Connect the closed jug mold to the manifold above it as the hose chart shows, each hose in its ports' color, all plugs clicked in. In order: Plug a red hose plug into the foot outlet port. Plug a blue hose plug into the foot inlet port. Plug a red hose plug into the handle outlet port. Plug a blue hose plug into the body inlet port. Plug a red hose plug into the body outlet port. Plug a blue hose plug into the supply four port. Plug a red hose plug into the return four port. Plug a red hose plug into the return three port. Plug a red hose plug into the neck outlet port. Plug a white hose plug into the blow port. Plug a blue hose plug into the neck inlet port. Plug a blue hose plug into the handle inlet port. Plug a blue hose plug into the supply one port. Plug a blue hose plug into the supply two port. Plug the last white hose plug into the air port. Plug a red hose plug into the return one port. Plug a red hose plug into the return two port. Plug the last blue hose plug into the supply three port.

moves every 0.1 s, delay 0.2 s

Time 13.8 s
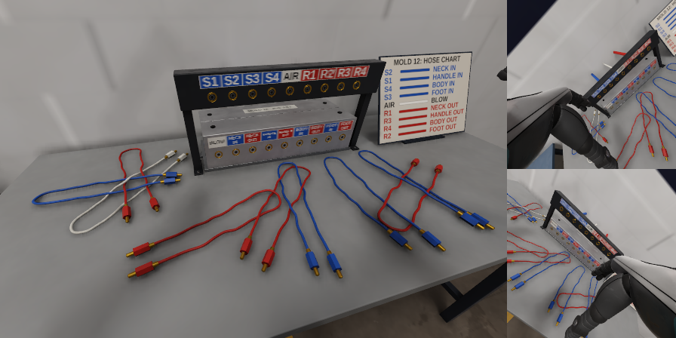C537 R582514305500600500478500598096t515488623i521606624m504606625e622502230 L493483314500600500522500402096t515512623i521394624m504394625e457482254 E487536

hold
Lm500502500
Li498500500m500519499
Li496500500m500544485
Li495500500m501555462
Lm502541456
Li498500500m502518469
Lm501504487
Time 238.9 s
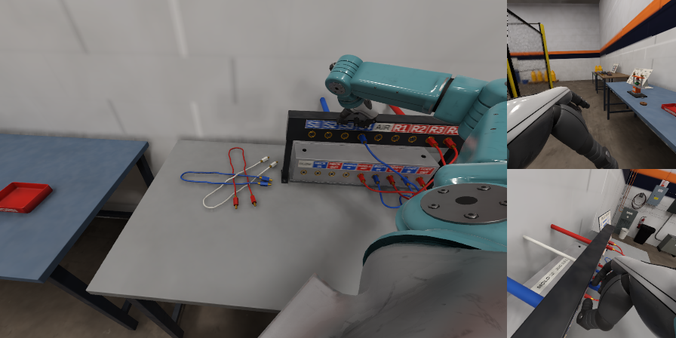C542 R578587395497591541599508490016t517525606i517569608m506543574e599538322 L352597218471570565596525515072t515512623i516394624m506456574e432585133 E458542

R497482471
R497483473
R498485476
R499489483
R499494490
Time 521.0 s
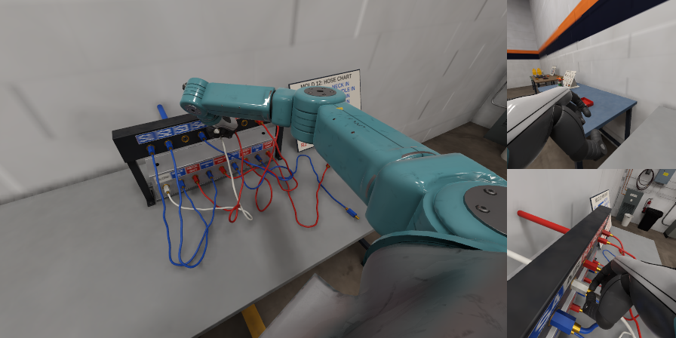C542 R472601402463589528588523542000t516538606i518555610m506544564e531550345 L352596218472570565596526514017t517475606i517430607m506456574e434590137 E458542

R497500502501500500500m500501499e500496500
R500500498t504516491i504482486m500500501
R500500497t502501497i501499495m500500506
R500500497499500499500t501490500i499512498m500497509
Rt500486501i498514498m500499509
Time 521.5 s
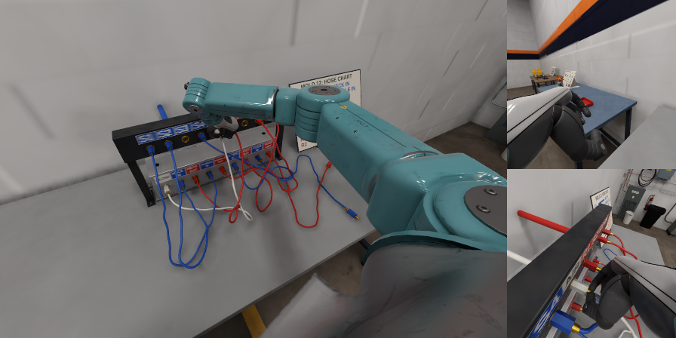C542 R473601401463588529588524542000t516538606i519555609m506545564e533549344 L352597218472571565596526514017t517475606i517430607m506456574e434590136 E458542

R501499498t500486503i498514500
R504498494t500493500i499506500
R507496488t500499500i500501501
R511490479t500501499
R514484472i500498500
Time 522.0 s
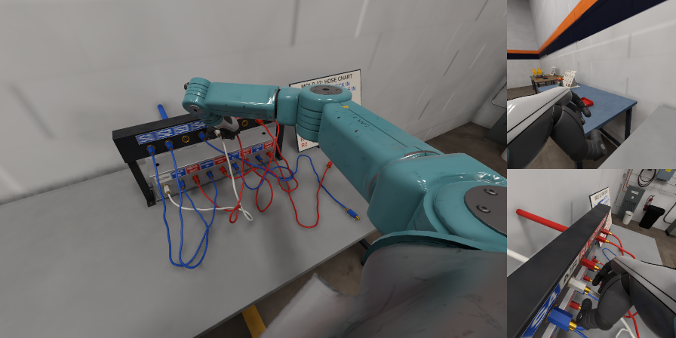C542 R474601398463589528588523542018t517524607i517571607m506543574e535549345 L352597218472571565596525514017t517475606i517430607m506456574e434590136 E458542

R517479469i500499500
R517478469e523490501
R513482476e518491500
R508489484e510494500
R503495492
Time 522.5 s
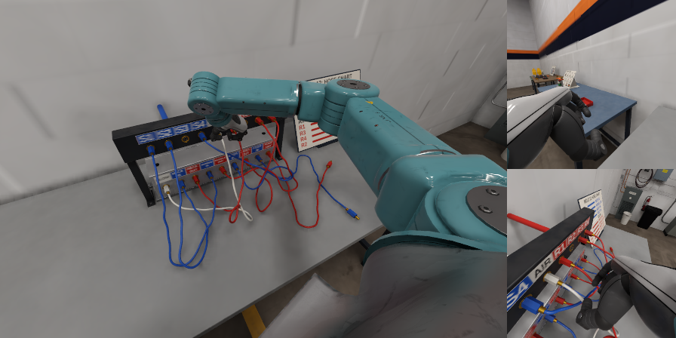C542 R481591384463588529588523542016t517525606i517569608m506543574e547545346 L352597218472571565596525514017t517475606i517430607m506456574e434590136 E458542

hold
hold
hold
R500501500
R497503498499498501500
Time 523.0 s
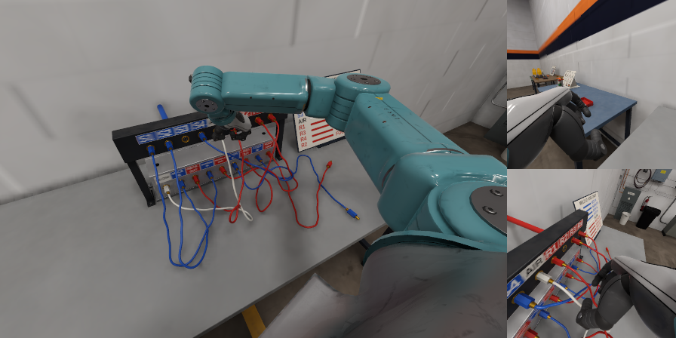C542 R482589381463589528588523542016t517525606i517569608m506543574e548545346 L352597218472571565596525514017t517475606i517430607m506456574e434590136 E458542

R493507495498495502500e500507500
R488511491497493504500e501514499
R483515487496490505500e501519498
R480517484495487507500e501523497
R479519481495485508500e503527496
